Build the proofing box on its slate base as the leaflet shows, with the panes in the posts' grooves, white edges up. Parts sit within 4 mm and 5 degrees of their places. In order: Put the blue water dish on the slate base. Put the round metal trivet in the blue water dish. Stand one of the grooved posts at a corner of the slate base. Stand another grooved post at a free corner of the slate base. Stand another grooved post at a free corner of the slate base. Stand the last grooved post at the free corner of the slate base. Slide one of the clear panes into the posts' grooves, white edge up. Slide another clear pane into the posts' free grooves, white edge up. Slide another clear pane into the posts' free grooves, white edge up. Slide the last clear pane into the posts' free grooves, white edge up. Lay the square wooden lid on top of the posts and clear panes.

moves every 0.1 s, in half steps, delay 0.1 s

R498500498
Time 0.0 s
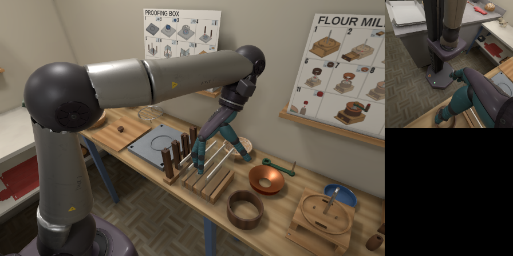C536 R511595338525590464404526497096t515488623i521606624m504606625r487607622l472604602e451534315

hold
R500498498498502496500
R502496496496504490500
R504496496494506480500
R508494496490508472500
R510492496488512462500e474490492
R516488496485514454500e470490490
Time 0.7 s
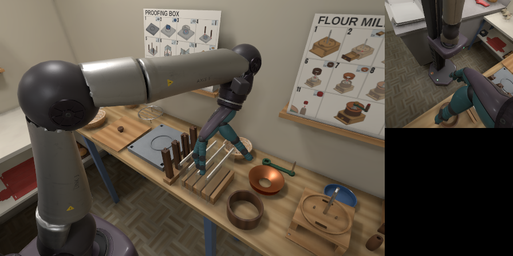C536 R512594338532586460406534499096t515488623i521606624m504606625r487607622l472604602e449533315

R522484496487516444500e462488488
R528482498489518436500e456488491
R536478500491518426500e452486491
R544474503497518418500e452488489
R554470509503516412500
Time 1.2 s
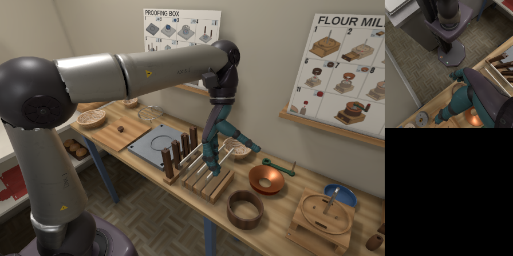C536 R518590337556564447427568504096t515488623i521606624m504606625r487607622l472604602e442531313

R560464517511512410500
R564458525517506410500
R562454537525498410500
R557452551533490414500
R547450567541480418500
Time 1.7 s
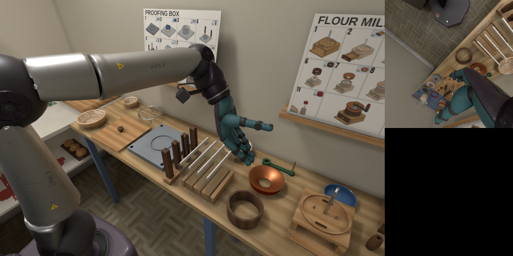C536 R532582340579523444482597515096t515488623i521606624m504606625r487607622l472604602e432529311

R535450586547470425500
R517454604551460433500
R495464620553450447500
R470478632554440461500
R444496641552432477500
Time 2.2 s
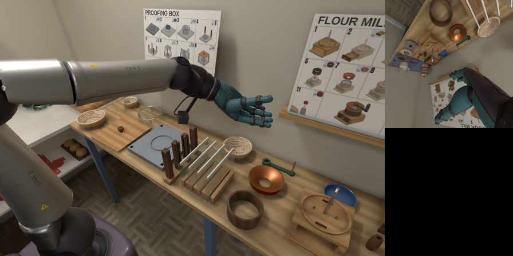C536 R539571359593492463526584547096t515488623i521606624m504606625r487607622l472604602e423528309

R416518641546426493500
R392542635540424512500
R373566619530424528500e454502491
R365586600522428544500
R365600574513436556500
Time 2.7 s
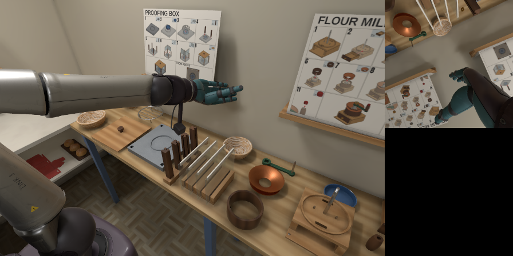C536 R526573387600491504503563577096t515488623i521606624m504606625r487607622l472604602e414528306

R375606547507446566500
R390606523499456574500
R412596503495468578500
R434582487493476582500
R458564474493486582500
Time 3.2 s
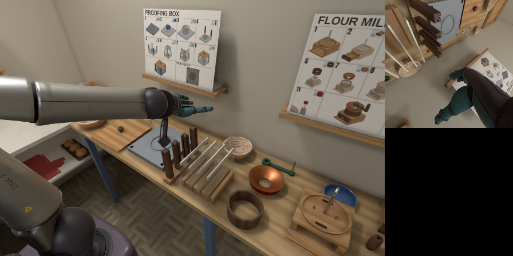C536 R497596402583534545444543571096t515488623i521606624m504606625r487607622l472604602e411528306

R478546464493492580500
R494528456493496576500
R505516450493500572500e574502501
R513506446493502568500
R517500444495504562500
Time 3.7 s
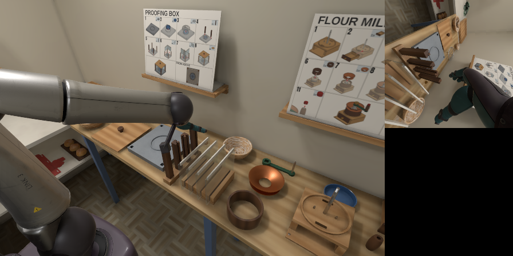C536 R490608395549573547425509565096t515488623i521606624m504606625r487607622l472604602e423528308

R517494444495504554500
R515494448495504546500e556508483
R513492452494502540500
R511492456496502534500
R510492462496502526500
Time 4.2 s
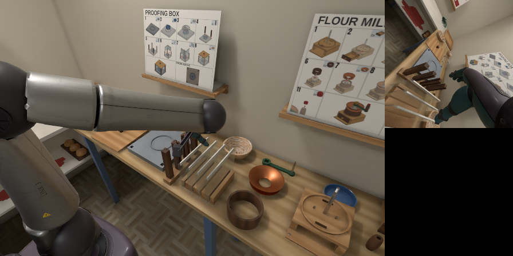C536 R492608384519588543428483567096t515488623i521606624m504606625r487607622l472604602e435529306

R506494472496502518500
R502496482498500512500
hold
R500500496500500502500
R500500498
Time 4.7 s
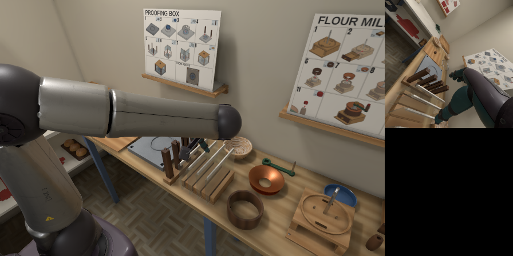C536 R492607379507591542431474568096t515488623i521606624m504606625r487607622l472604602e440530304

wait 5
R498498498
hold
hold
hold
hold
Rt500497499i500504498m500502499
Rt500489495i500512494m500508496r500505498l500502499
Rt500482490i500518489m500512492r500511494l499507495
Rt500481487i500522484m500519486r500519487l498515488
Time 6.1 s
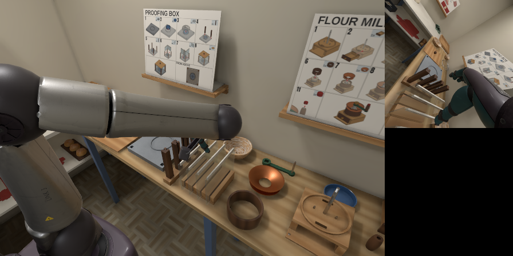C536 R492607379507591541431474568096t515484622i521608623m504609624r487608621l472605602e439530304

Rt501487488m500513489l498516485
Rt503493492m500510492r500508493l499511489
Rt501497496i500503496m500505496r500507494
Rt499499499l499504496
hold
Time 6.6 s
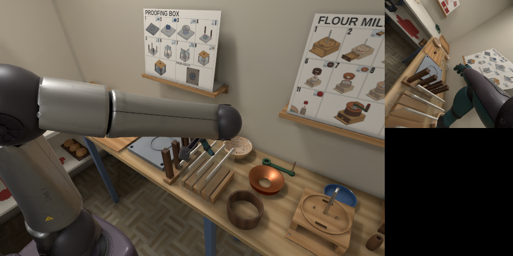C536 R492607379507591541431474568096t517464606i521630607m504629609r487627607l471620590e439530304

Rr500501499l499504496 B501494498
Rl499503496 B503483494
B505469489
B506457484
B508447481
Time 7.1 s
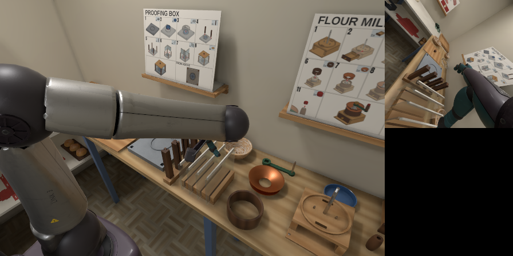C536 R499607376508591541432474569096t516464607i521630607m504630608r487631604l469624584e445530302

B509440478
B510435477
B509433475
B509432475
B509435476
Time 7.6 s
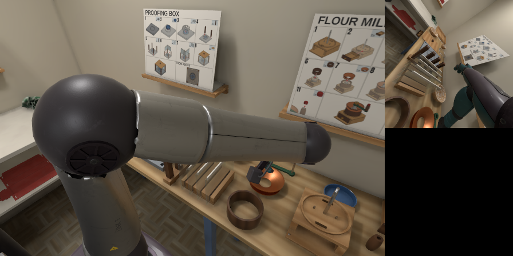C536 R531607361510591541437474574096t516464607i521630607m504630608r487631604l469625583e475530289

B509440479
B508448481
B506458484
B504470488
B503482494
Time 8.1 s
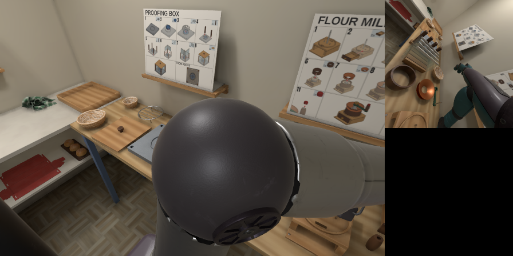C536 R565607340513591540443474578096t516464607i521630607m504630608r487631604l469625583e502530275

hold
hold
hold
hold
hold
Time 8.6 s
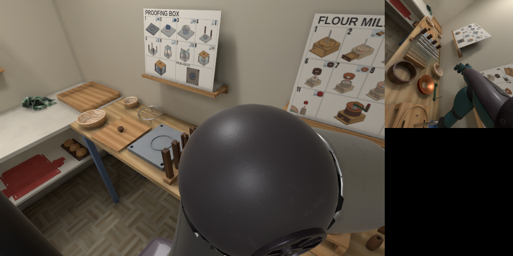C536 R571607337514591540445474579096t516464607i521630607m504630608r487631604l469625583e506530273

hold
hold
hold
R512510506498500498500t500506506i500490508m500491508r500490508l503493508
R528524516t500512510i500488510m500488510r500488510l503491510
R552544529494498494500t500512509i500488510m500488510r500488510l502492509
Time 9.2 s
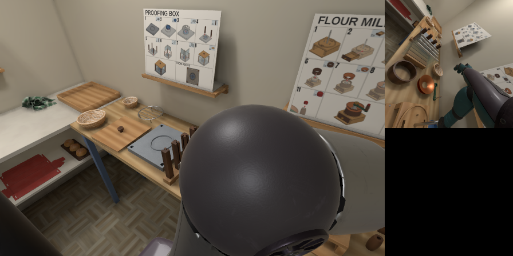C536 R572607336514591539445474579096t515465608i521628609m504628610r487629606l470623585e507530272

R570558541492498492500t500509506i500495504m500495504r500495504l501497503
R585568547490498490500t500505503i500495503m500495503r500495503l500495504
R589572551492498490500i500497501m500499500
R591574553492498490500t500498499i500494503m500496501
R591576553490498488500t500494496i500499501m500499501e604558523
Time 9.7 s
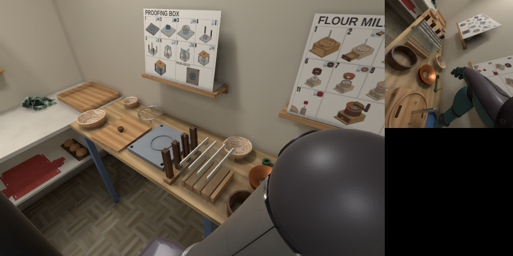C536 R586619344518592535442481580096t515479618i521615619m504616620r487616617l472610598e525537272

R591576553490500488500t499500500e596562533
R591576551490500488500t500509503i500497501m500499500e585560551
R591574551492500488500t500519507i500491503m500496501e575560573
R589576551490498488500t500501500i500501499m500501500e563560591
R585582549492498490500t500494498m500501500e559566591
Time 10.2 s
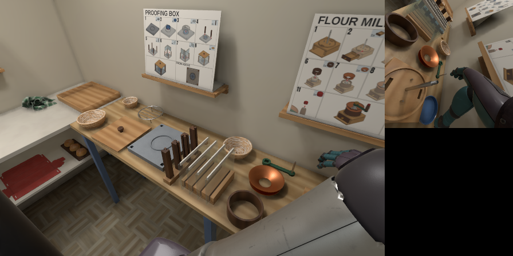C536 R606635355524593528441491580096t515485620i521609621m504613621r487615617l473609599e545549280

R577590545492498490500t500492497e557574581
R560600535494500492500e551574569
R544604525496500492500e543572554
R524592514e532558536
R512572506498500496500e526544518
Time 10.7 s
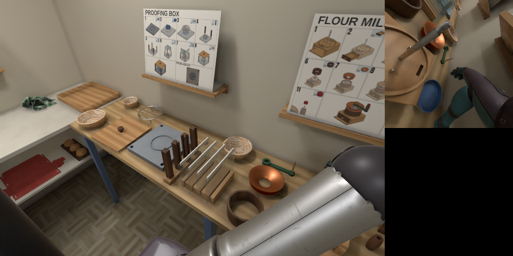C536 R621654364529593523440499580096t515480619i521613619m504614621r487615617l473609599e557564296

R504544502e516526508
R500522500
R498508500
hold
hold
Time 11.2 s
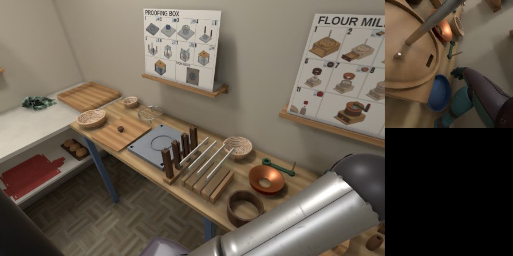C536 R623664364530593522440501580096t515480618i521613619m504614621r487615617l473609599e560570299

hold
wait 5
R496504502t500502501r500499501l499502499
R494514506t500506502i500498500m500498500
R494526506t500501501i500501500m500499500
R496534504t500504502i500499501m500499501
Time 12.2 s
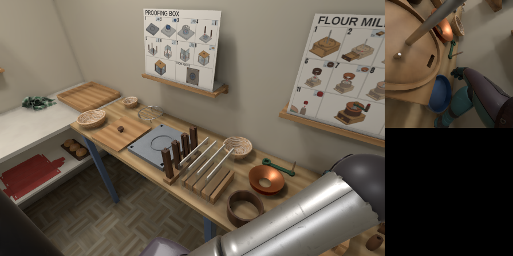C536 R623666365530593522440501580096t515484620i521612619m504613621r487614618l472611598e560570299

R498534500t500507502i500497502m500498501
R498530500502500500500t500497499i500499501m500501500
R498520500m500501500
Rt500494498
hold
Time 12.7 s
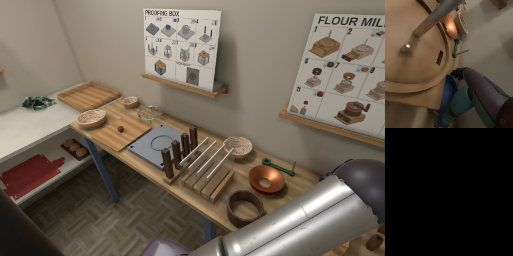C536 R622672366530593523440500580096t515482620i521612620m504613621r488614618l472611598e562574300

Rt500504502i500494503m500494503r500493504l501491506
Rt500512505i500488505m500488504r500487504l501486508
Ri500488504m500488503r500486503l501488507
Rt500509503i500490502m500490501r500489500l500494503
Rt500496498i500504499r500496500
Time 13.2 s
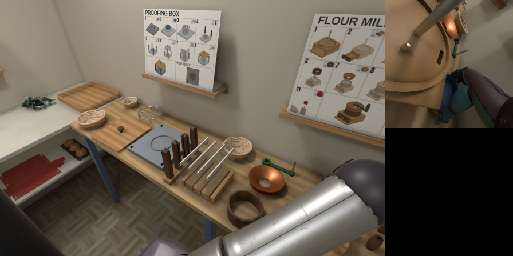C536 R623672366530593523440500580096t515487622i521603624m504602625r488600622l473598606e562574300

Rt500505501i500495501m500499500r500497500
Rt501513503i500490502m500498500
R498498498t500520505i500487503m500497501
Rm500496501
Rm500495501r500499500l500499501
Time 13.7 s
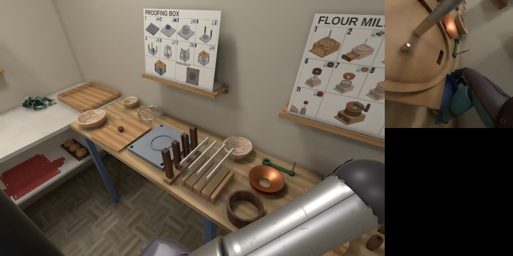C536 R623672365530593523440500580096t515488623i521602625m504601625r488596622l472597606e562574300

Rt501518504i499488502
Rt502518504
hold
hold
R498482500
R498462500
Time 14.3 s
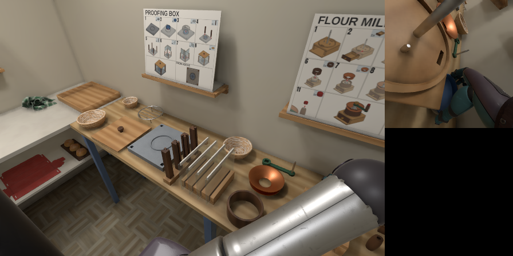C536 R622672365530593523440500580096t514487623i521602625m504601626r488596622l473594607e562574300

R498440500
R494424500
R480416506e470452494
R460412514e460442494
R432416523e448432495
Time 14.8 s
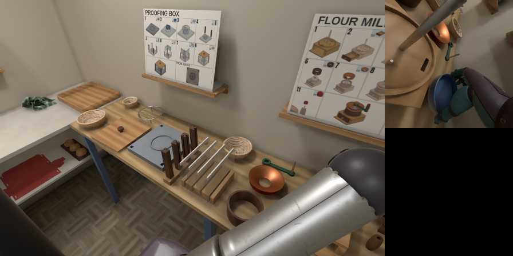C536 R621660366530593523439500580096t516488623i521602624m504601626r488596622l473594607e558567299

R410424527e436424497
R392436521e428422493
R382448511t499518503e424422487
R376458499e420426481
R372462493e420432477
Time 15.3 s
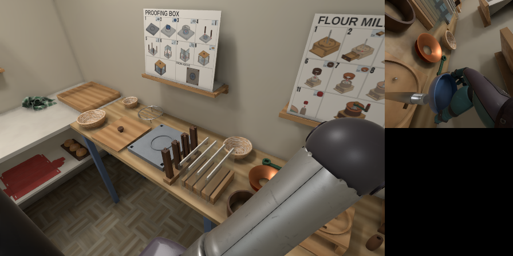C536 R604647370530592523440500580096t516488623i521602624m504601626r488596622l473594607e545552298

R374466489
R380468487
R402474489
R426480491
R456490495
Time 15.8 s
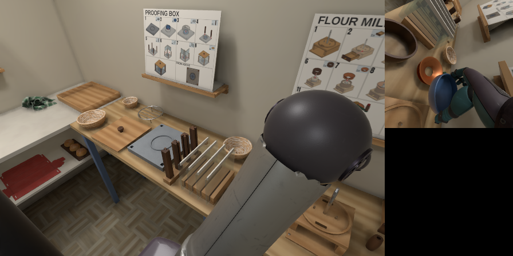C536 R578639369531592523440500580096t515488623i521602624m504601626r488596622l473594607e528539293

hold
hold
hold
hold
R500494498
R500486498e502490500
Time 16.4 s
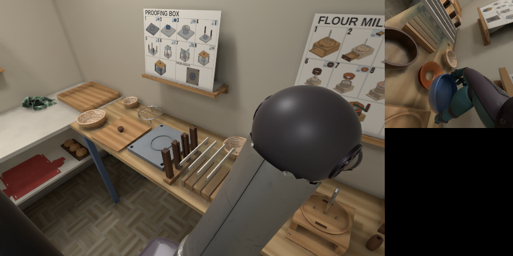C536 R574639369530593523440500580096t515488623i521602624m504601626r488596622l473594607e524537292

R500476498e502478500
R498462498e502464500
R498450498e500454500
R498438498e496446498
R500432498e494444498
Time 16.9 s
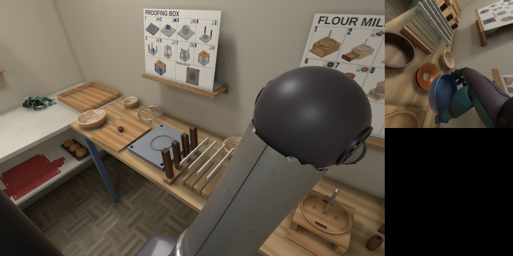C536 R574632369530593523439500580096t515488623i521602624m504601626r488596622l473594607e524532292

R500438498e498446500
R500444498e500446502
R498442498t498518503m501495500e500446502
R498444498e502446500
R498442498e500446500
